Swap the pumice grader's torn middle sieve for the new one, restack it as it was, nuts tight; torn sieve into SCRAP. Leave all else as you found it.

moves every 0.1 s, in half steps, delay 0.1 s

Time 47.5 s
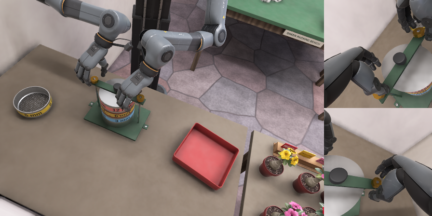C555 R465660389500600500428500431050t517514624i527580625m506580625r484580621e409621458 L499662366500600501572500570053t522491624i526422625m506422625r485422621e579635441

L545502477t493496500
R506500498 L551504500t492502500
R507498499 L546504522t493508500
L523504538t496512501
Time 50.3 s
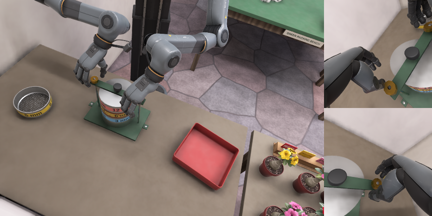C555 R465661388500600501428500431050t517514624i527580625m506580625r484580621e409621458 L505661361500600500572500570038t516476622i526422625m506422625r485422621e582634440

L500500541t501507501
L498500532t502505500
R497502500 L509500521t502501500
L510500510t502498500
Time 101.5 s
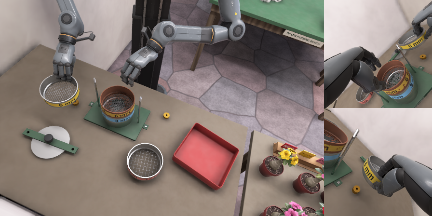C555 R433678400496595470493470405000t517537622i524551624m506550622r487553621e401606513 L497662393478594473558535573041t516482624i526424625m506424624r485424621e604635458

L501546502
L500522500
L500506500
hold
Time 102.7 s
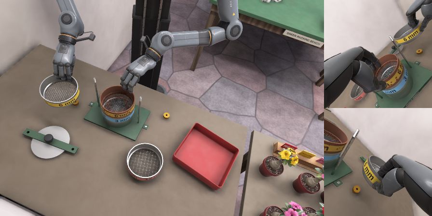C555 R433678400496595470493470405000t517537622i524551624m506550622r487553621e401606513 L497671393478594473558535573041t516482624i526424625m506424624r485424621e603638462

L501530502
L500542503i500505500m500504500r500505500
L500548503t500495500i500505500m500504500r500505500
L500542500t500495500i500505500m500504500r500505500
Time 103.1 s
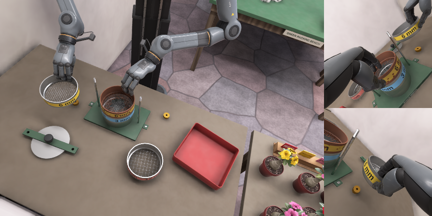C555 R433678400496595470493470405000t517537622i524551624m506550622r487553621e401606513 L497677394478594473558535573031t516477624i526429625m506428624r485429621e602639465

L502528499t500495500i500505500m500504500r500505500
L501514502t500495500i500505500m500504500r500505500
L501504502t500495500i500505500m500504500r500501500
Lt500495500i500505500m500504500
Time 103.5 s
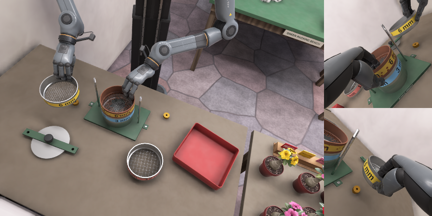C555 R433678400496595470493470405000t517537622i524551624m506550622r487553621e401606513 L497684394478594473559535573020t517471624i525435625m506433624r486434621e600640467

Lt500495500i499505500m500504500
Lt500494500i499505500m500504500
Lt500494500i499506500m500504501
Lt500494500i499506500m500504501
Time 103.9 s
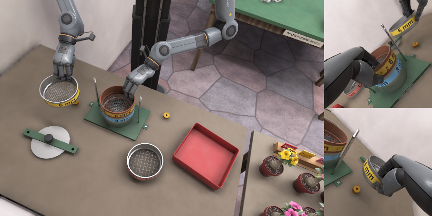C555 R433678400496595470493470405000t517537622i524551624m506550622r487553621e401606513 L497684394478594473559535573009t517465624i525441625m506438624r486434621e600640467

Lt500494500i499506500m500505500
Rt503533483i498475486 Lt500499499i500501499m500506499
Lm500506499
Lt501489497i499508498m500502499r500502499
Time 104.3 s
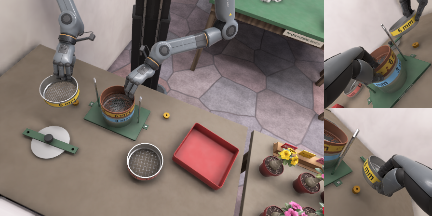C555 R433678400496595470493470405000t517537622i524551624m506550622r487553621e401606513 L497684394478594473559535573002t516462625i524444626m506443625r486434621e600640467

R501498502 Lt503473490i499517495m500506497r500504499
L501496502t506460480i498524489m500510494r500505498
L501492502t508457475i498528486m500512494r500506498
L500484500
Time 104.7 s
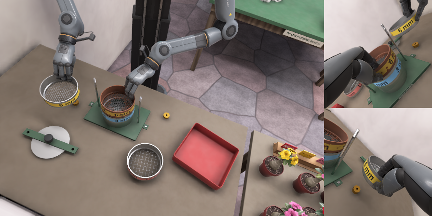C555 R433678400496595470493470405000t517537622i524551624m506550622r487553621e401606513 L497684394478594473559534573000t515460624i524446626m506444625r486435621e600640467

L499474498m500511494
L500470500e509492485
L500470503
L500480503
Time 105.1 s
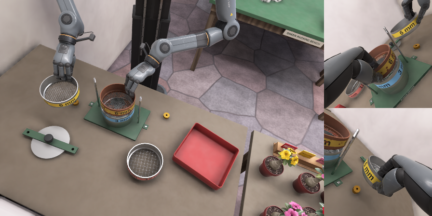C555 R433678400496595470493470405000t517537622i524551624m506550622r487553621e401606513 L497680394478594474559534573000t515459624i524446626m506445624r486435620e602639465

hold
hold
hold
R502480499 L500482500
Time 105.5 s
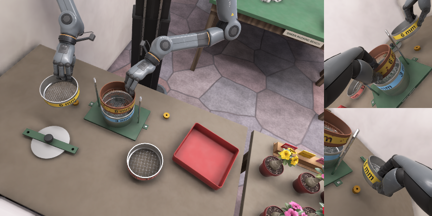C555 R433678400496595470493470405000t517537622i524551624m506550622r487553621e401606513 L497677394478594474559534573000t515459624i524446626m506445624r486435620e602639464

R508462497 L501462502
R528448483497496500500e475472471 L501434502
R549442466498492501500e469478445 L503412500497500500500
R565448451498490501500 L509400495497498500500
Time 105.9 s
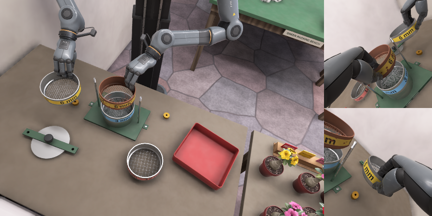C555 R437670398497595469495469405000t517537622i524551624m506550622r487553621e398602510 L497667394478594473559535573000t515459624i524446626m506445624r486435620e603637462

R576460442500490500500 L521404488498496501500
R581464441500488500500 L547426478501488502500
R584464441498488501500 L571452464501482502500
R584464441497488500500 L586482457501478502500e543476512
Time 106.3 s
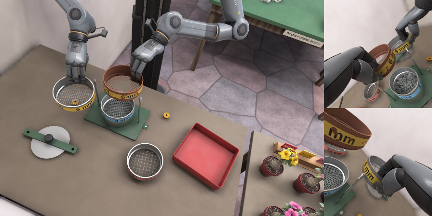C555 R454661385499595470503470405000t517537622i524551624m506550622r487553621e395606492 L505649390480594472553534577000t515459624i524446626m506445624r486436620e607633456

R585462446497488500500 L591500453500476500500
R589466470497488500500e524534427 L592508452500474500500t510458475
R589472503497488500500 L592510452503474500500
R573484547500492500500 L591508453503476500500
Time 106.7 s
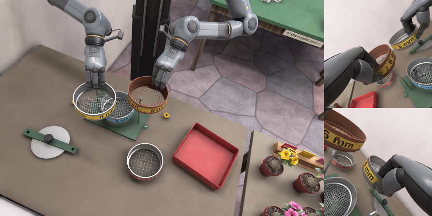C555 R474654376502595469511469406000t517537622i524551624m506550622r487553621e400615474 L525649379485595471538533586000t515459624i524446626m506445624r486436620e616629461

R556498580499494498500 L589506455500476500500
R540526589 L589508458500476500500
R529552579e513518551 L589506455500476500500e520484512
R519576549 L589508452500476500500e516484508
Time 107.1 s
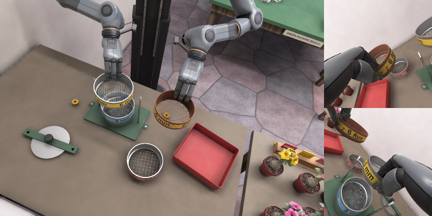C555 R485657392504595469515469406000t516537622i524551624m506550622r487553621e403621478 L545652369490595471522531593000t516459624i524446626m506445624r486436620e622625465

R509588521500498500500 L590508449500476500500e512488506
R502574506 L590510449502474499500e508490501
R498546501 L589512452500474500500e506492498
R498520501 L583526457499478498500
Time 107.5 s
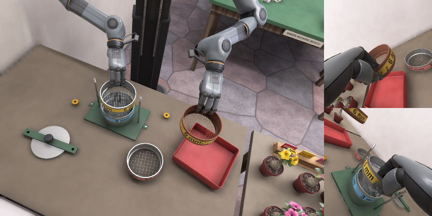C555 R488674397504595469515469406000t516537622i524551624m506550622r487553621e406625484 L566654358496596471504529596000t516459624i524446626m506445624r486436620e625622466

L571546464499482498500
L547570475500486500500
L526592487500492500500
L508598497
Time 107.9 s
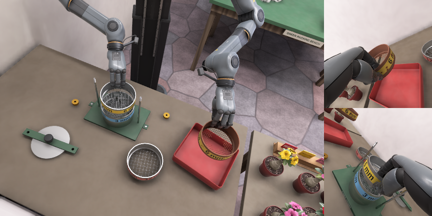C555 R488676397504595469515469406000t516537622i524551624m506550622r487553621e407625485 L580667351500596472492528596000t516459624i524446626m506445624r486436620e623624466

L498592501
L497570502e474524506
L498544504497500500500
L497518502
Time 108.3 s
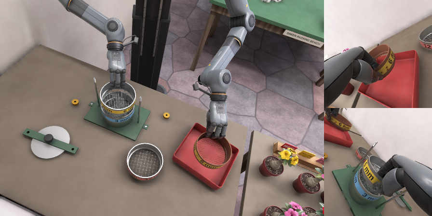C555 R487675397504595469515469406000t516537622i524551624m506550622r487553621e407625485 L580685351500596472492527596000t516459624i524446626m506445624r486436620e617631468

Rt504533483i498475485m500494497
hold
L501496502t511458475i498527486r500503499
hold
hold
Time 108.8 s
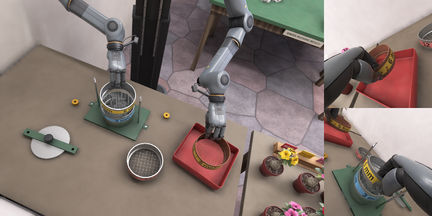C555 R487676397504595469515469406000t517537622i524551624m506550622r487553621e407625485 L580687351500596472492528596000t516459624i524446626m506445624r486436620e615632468

R497496502499500498500 L498512501499500498500
R495496504500500497500 L498528501500500497500
R497504502 L497548502
R498514501 L498560501
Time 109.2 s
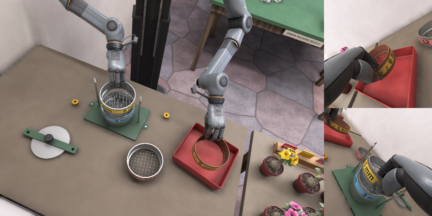C555 R487675397505595470515470406000t517537622i524551624m506550622r487553621e406625485 L580690351501596473492527596000t516459624i524446626m506445624r486436620e614633468

R498518501 L500552503
R500516500 L500532500498500501500
R500512500 L500520500
R500508500 L498512501
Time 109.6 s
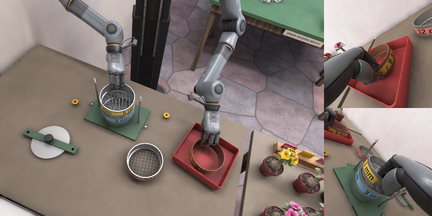C555 R487679397505595470515470406000t517537622i524551624m506550622r487553621e407626486 L580702351501596473492527596000t516459624i524446626m506445624r486436620e608637468

R500506497497502500500 L500504503
R502504496494500499500 L500502503
R500504497494500499500
R500506500492500499500
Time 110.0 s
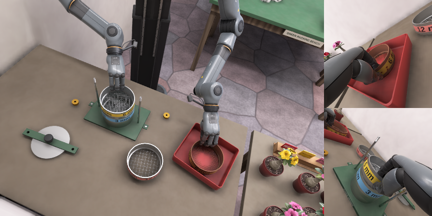C555 R487681397505595469515468406000t517537622i524551624m506550622r487553621e408627486 L580703351501596473492527596000t516459624i524446626m506445624r486436620e607637468

R500506503492500499500
R498508504492500499500
R500504503
hold
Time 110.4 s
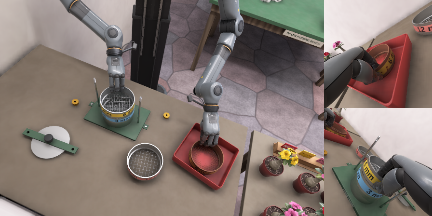C555 R487683397506593464514464408000t517537622i524551624m506550622r487553621e409627489 L580703351501596473492527596000t516459624i524446626m506445624r486436620e607637468

hold
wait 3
R498500501
hold
R500500500
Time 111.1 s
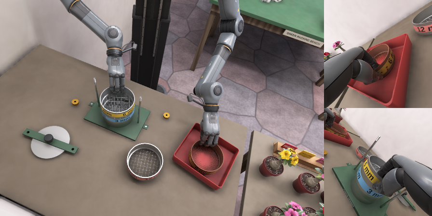C555 R487683397506593463514463408000t517537622i524551624m506550622r487553621e410627489 L580703351501596473492527596000t516459624i524446626m506445624r486436620e607637468

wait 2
R500502500500500500500t502517493i499486493m500497498r500496498 L500502500500500500500t505477490i499515494m500506497r500501500
Rt500499500i500499500m500499500r500499500 Lt500499500i500501500m500501500r500501500
R500500500i500501500m500501500r500501500 Lt500501500i500499500m500499500r500499500
Rt500499500i500502500m500502500r500502500 Lt500501500i500499500m500498500r500498500
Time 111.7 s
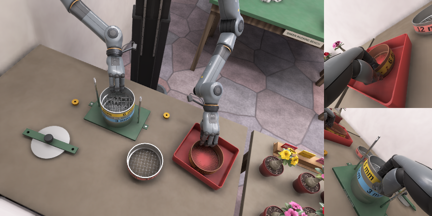C555 R487683397506593464514463408000t517535623i524552624m506550623r487554621e409627489 L580703351501596473492527596000t516461624i524444626m506444625r486436620e607637468

Rt500499500i500502500m500503500r500503500 Lt500501499i500499499m500498499r500497500
Rt500498500i500502500m500503500r500503500 L502502499t501502499i500498499m500497499r500497500
Rt500491500i501512500m500511501r499510500 L502502499t501509499i501491499m500492500r499491500
Rt500485501i502517500m500515502r499512500 Lt501516499i501485498m500487500r499487501
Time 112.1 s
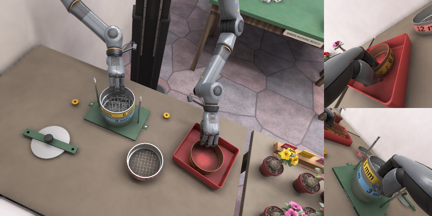C555 R487683397506593463514463408004t517534623i524555624m506554623r487557621e410628489 L580704351501596473492527596004t516462624i524443625m506441624r486433620e607638468

Rt500483501i502520500m500516501r499516500 Lt500518500i502484500m500483501r499485501
Rt500482501i502519500m500517501r498517500 Lt500514500i501488500m500487500r499486500
Ri501514500m500517500 Lt500507500m500493500r499492500
Rt500494500i501508500r499510500 Li500498500m500499500r500498500
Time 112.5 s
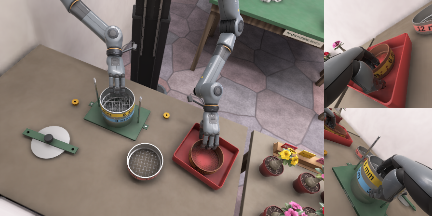C555 R487683397506593463514463408046t517514624i526578625m506574624r485576621e410628489 L580704351501596473492527596039t517481623i526425625m506424624r484415621e606638468

Lm500501500r500502500
Rm500502500 Lr500504500
Lr500504500
Lr500505500
Lr500505500
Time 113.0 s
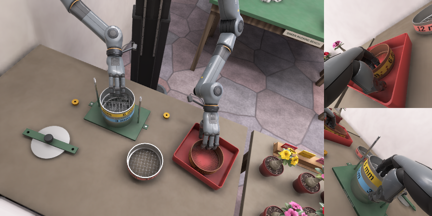C555 R487683397506593463514463408057t517510624i527583625m506583624r484583621e410628489 L580704351501596473492527596041t517482623i526424625m506424624r484417621e606638468

L500498500r500505500
R500498500 L500496500r500504500
R500496500 L500496500
R500486500 L500490500
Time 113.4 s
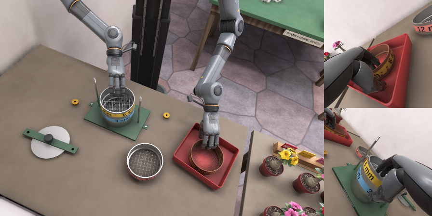C555 R487683397506593463514463408057t517510624i527583625m506584624r484583621e410627489 L580703351501596473492527596041t517482623i526424625m506424624r485423621e607637468

R500472500 L500478500e519488498
R500446500 L498456501
R499418498e476476486 L496430501500502500500
R493400495e470468478 L475430497500508500500
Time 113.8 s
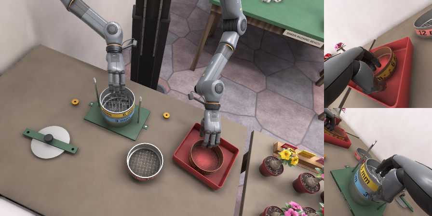C555 R487676397506593463514463408057t517510624i527583625m506584624r484583621e408626489 L580698351501596473492527596041t517482623i526424625m506424624r485424621e610635468

R484394487e467462475 L441454490497520500500
R468408472503498500500 L415480486497526500500
R447426453504498502500 L404494482497528500500
R433454438504498502500 L403500480496530501500
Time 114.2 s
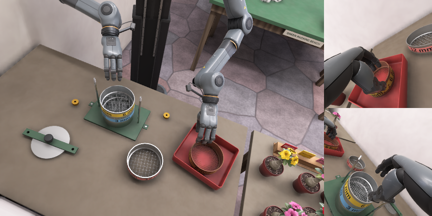C555 R483655393506593464515464408057t517510624i527583625m506584624r484583621e400617483 L568687349497596471504529596041t517482623i526424625m506424624r485424621e613632463

R424482430503498500500 L402502483496532501500
R420508431503498500500 L404502485494530499500e472496456
R420524431503498500500 L404500485494530502500
R420532431503500500500 L409502485496530501500
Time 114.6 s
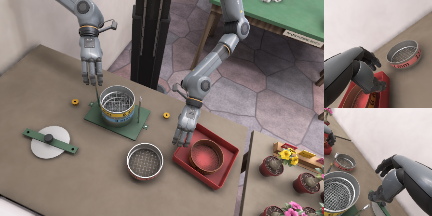C555 R467650379506594467517467407057t517510624i527583625m506584624r484583621e393604479 L546688345491595470526532591041t517482623i526424625m506424624r485424621e606632454

R420536431503500500500 L418504486496526501500
R420536431504498502500e496484470 L439510490497518500500
R421536433504498502500e499484463 L468520495498510501500
R422536434e503492459 L490520497
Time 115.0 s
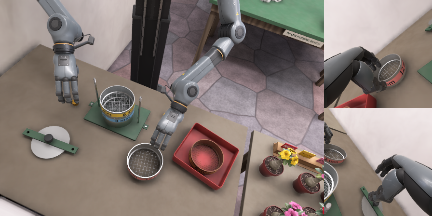C555 R449658363506595471518470406057t517510624i527583625m506584624r484583621e392600473 L528689342485594469543534584041t517482623i526424625m506424624r485424621e599631445

R422540434503500500500e506498457 L500510500
R429550439503498500500 L503502500500500500500
R441566448503498500500
R455584462
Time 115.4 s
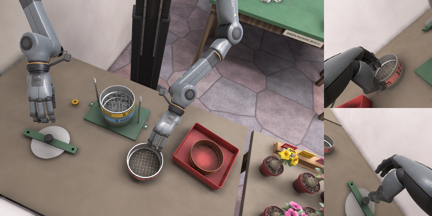C555 R433668348506596473520473406057t517510624i527583625m506584624r484583621e394599463 L527692341484594469544535583041t517482623i526424625m506424624r485424621e597632445

R474596480
R491590495
R500564500
R501536502
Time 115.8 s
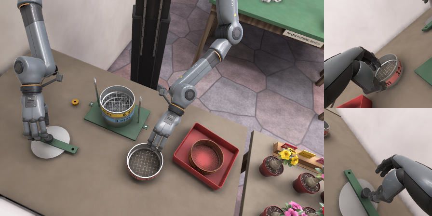C555 R426687342506596474521474406057t517510624i527583625m506584624r484583621e401610457 L527692341484594469544535583041t517482623i526424625m506424624r485424621e597632445

R501514502
hold
hold
R500512503501500502500t500503500i500497500m500497500r500497500 L499514498t500498500i500503500m500502500r500503500
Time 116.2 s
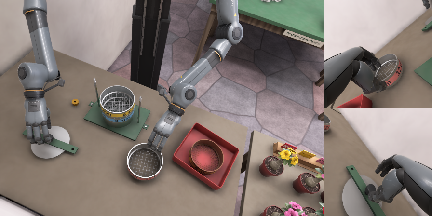C555 R426692343506596474520473406057t517510624i527583625m506584624r484583621e403613457 L527692341484594469544535583041t517482623i526424625m506424624r485424621e597632445

R500524503t500505500i500495500m500495500r500495500 L499528498t500496500i500505500m500504500r500505500
R498534501t500505500 L500544497m500504500r500505500
R497540500t500504500i500495500m500495500r500495500 L500550497t500496500i500505500m500504500r500505500
R497534500t500504500i500495500m500495500r500495500 L500544500i500505500m500504500r500505500
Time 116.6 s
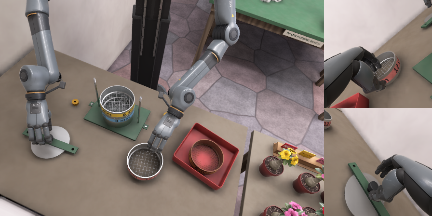C555 R426697343505597475521474406049t517514624i527579625m506579624r485579621e405616456 L527697341484594469544535583035t517479623i526429625m506427624r485428621e593634445

R500522500t500504500i500495500r500495500 L501528502t500497500i500505500m500504500r500505500
R501510502t500504500i500495500m500495500r500495500 L501514502t500497500i500505500m500504500r500505500
Rt500504500i500495500m500496500r500495500 Lt500497500i500505500m500504500r500505500
Rt500504500i500495500m500496500r500495500 Lt500497500i500505500m500504500r500505500
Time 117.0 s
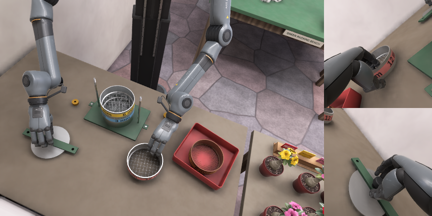C555 R426702343505597475521474406039t517519624i526574625m506574624r485574621e408620455 L527704341484594469544535583026t517476623i525434625m506432624r486434621e587637447

Rt500504500i500495500m500496500r500495500 Lt500496500i500505500m500504500r500505500
Rt500505500i500495500m500496500r500495500 Lt500496500i499505500m500504500r500506500
R500500500t500505500i500495500m500501500r500495500 Lt500496500i499505500m500504500r501506500
Rt500505500i500495500m500501500r500495500 Lt500496500i499506500m500504500r501506500
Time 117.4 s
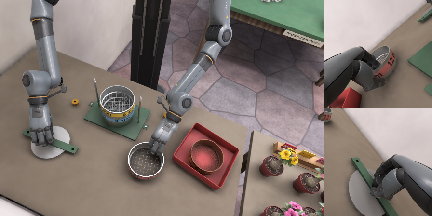C555 R426702343505597475521474406029t517523624i525568625m506570625r486567621e408620455 L527704341484594469544535583017t517472623i525440625m506437624r486440621e587637447

Rt500502500i500501500r500495500 Lt500496500i499506499m500504500r501506500
Rt501514496i499492497m500495499r500498500 Lt500496500i500505499m500504500r500501499
Rt503529489i499483494m500490497 Lt500501500i500503500m500504500
R500496500t505539481i498475490m500486495 Lm500505500r500500499
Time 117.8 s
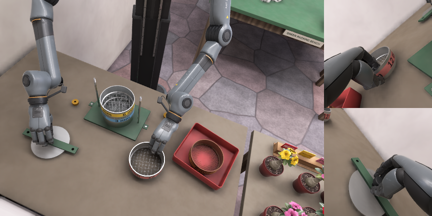C555 R426702343505597475521474406025t517527624i525567625m506570624r486562621e408620455 L527704341484594469544535583008t517469624i524447624m506442624r487445622e587637447

R500490500t505537483 L500498500m500505500
R502480499m500486496r500499500 L500494500m500505500
R500474500m500485495 L501490502t501483495i499509496m500502498r500501499
R502468499i498476491 L501484502t500497500i500501500m500501500r500502500
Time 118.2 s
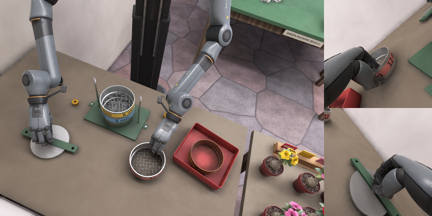C555 R426701343505597475521474406021t516531622i525565624m506570625r486562621e407619456 L527704341484594470544534583006t517470623i524448625m506447624r487445621e588637447

R503468500 L500476500t500496499i500502499m500501500r501506500
R501476502 L500472500t502482494i499511495m500505498r500503499
L501472502t504467485i498520490m500509495r500506498
L500480503t506461480i498523488m500510495r501507497
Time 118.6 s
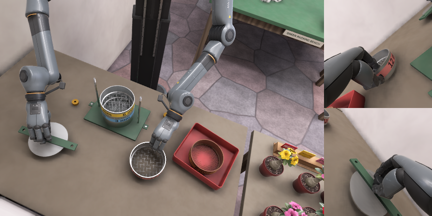C555 R426696343505597475521474406021t516531622i525565625m506570625r486561621e405616456 L527700341484594470544534583001t517468623i524450624m506450624r487447621e591635446

Li498522488r501507497
R501494502 Lt506463481i498523488
hold
Lm500508495
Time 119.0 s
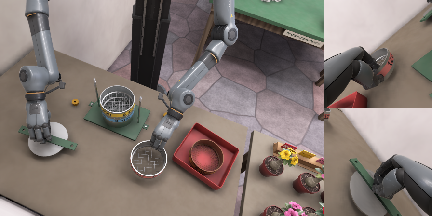C555 R426696343505597475521474406021t516531622i525565625m506570625r486561621e405616456 L527698341484594470544534583000t517465623i524451624m506452623r487448621e593634445

hold
L500496503
R500494503 L498496504
hold
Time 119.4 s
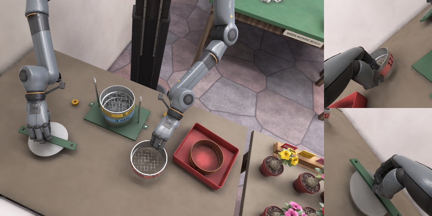C555 R426696343505597475521474406021t516531622i525565625m506570625r486561621e405616456 L527698341484594470544534583000t517466623i524451624m506453623r487448620e593634445

hold
hold
R506492513498504501500 L501480502
R508486527497510500500 L501458502
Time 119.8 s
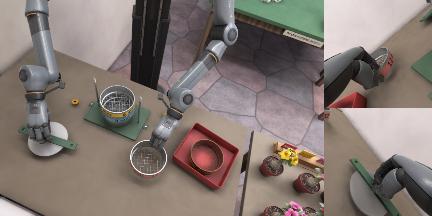C555 R426696343505597475520474406021t516531622i525565625m506570625r486561621e404615457 L527698341484594470544534583000t517466623i524451624m506453623r487448620e593634446

R516476549494516499500t508534484i498475490m500484493 L502430503e543470484
R519466566493522501500 L499408506
R517464576491528502500 L492394509497502500500
R514464573491528502500 L480398516500504500500
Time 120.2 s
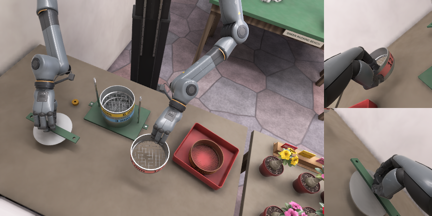C555 R428691354501596470506470405021t517531623i525565625m506570624r486561621e406623472 L526682341484594470544534583000t517466623i524452624m506453623r487448620e601628443

R512474554494520499500 L455420530502508499500
R509484531497512500500 L431444542503512498500
R506492513 L416468549503512498500e480490475
R501496504 L410484551503512498500e469498476
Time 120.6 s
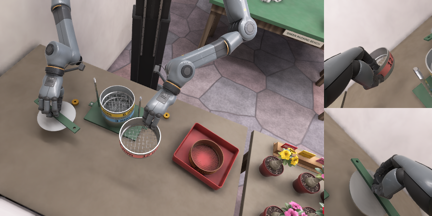C555 R430686364497594467493467406020t518531623i525565625m506569624r486561621e412630488 L515666348483595473550532580000t517466623i524451624m506453623r487448620e605622438

L410492554505514496500e461506480
L414492558505514496500e458508482
L422490569503514498500
L437492581504514499500
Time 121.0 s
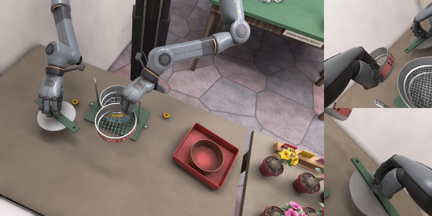C555 R430686364497594467493467406020t518531623i525565625m506569624r486561621e412630488 L495665360484596478559527576000t517466623i524451624m506453623r487448620e597622433

L469496593503510500500t506462480m500507496
L503498600502506499500
R502494503498500501500 L526500600500504500500e542514540
L534498591500504500500
